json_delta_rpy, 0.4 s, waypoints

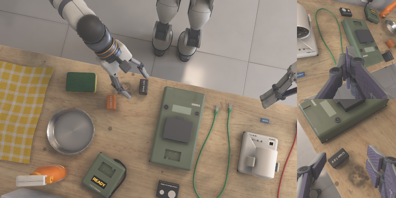R 468 -111 96, 34 52 -78, 83 -56 -2, 70. L 455 265 177, 59 -54 -60, -32 -84 44, 0. Camera 632 -33 990, -14 -3 -99, -21 98 0

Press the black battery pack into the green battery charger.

{"right": {"position": {"x": 0.1, "y": -13.6, "z": -5.5}, "rotation": {"roll": 11.9, "pitch": -6.9, "yaw": 25.8}}, "left": {"position": {"x": 0.1, "y": -0.2, "z": -0.1}}}
